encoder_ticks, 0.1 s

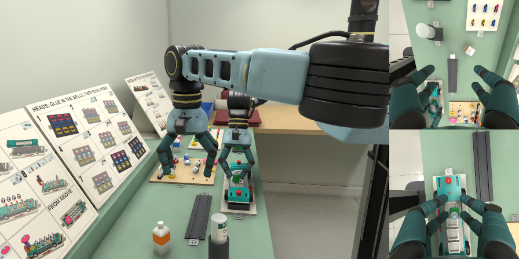R joints 60 28 -78 117 -114 79 -92, 354 34 87, 1 34 -94, 100 -6 -1, 20, tips 19 -18 131, 19 18 131, -19 19 131, -19 -19 131. L joints 101 61 -96 109 -84 92 49, 453 259 202, 0 0 -100, 100 2 0, 69, tips 19 43 131, 19 -43 131, -19 -43 131, -19 43 131. Torso joints 672. Base. Camera 345 814 450, 16 -95 -28, -99 -16 -1
2736,2365,1157,3383,755,2950,1002,20,19,-18,131,19,18,131,-19,19,131,-19,-19,131,3200,2745,960,3287,1097,3096,2600,69,19,43,131,19,-43,131,-19,-43,131,-19,43,131,672,0,0,2048

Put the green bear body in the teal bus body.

2730,2354,1144,3380,751,2939,974,20,19,-18,131,19,18,130,-19,13,129,-19,-13,130,3200,2746,960,3287,1097,3096,2600,70,19,43,131,19,-42,131,-19,-43,131,-19,43,131,672,0,0,2048
